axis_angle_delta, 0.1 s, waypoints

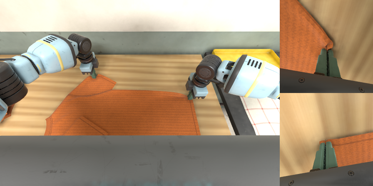R 479 -252 15, 0 0 -100, -100 0 0, 2. L 618 254 15, 1 1 -100, 100 0 1, 2. Base. Head 0 57. Camera 144 0 571, 54 0 -84, 0 -100 0

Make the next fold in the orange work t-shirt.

right position: -0.1 0.0 0.5; rotation: -0.35 -0.19 0.92 0.2; gripper: 0.0
left position: -0.3 0.1 1.4; rotation: -0.53 0.42 0.73 0.5; gripper: 0.0
base: 0.0 0.0 0.0
head: 0.3 0.0
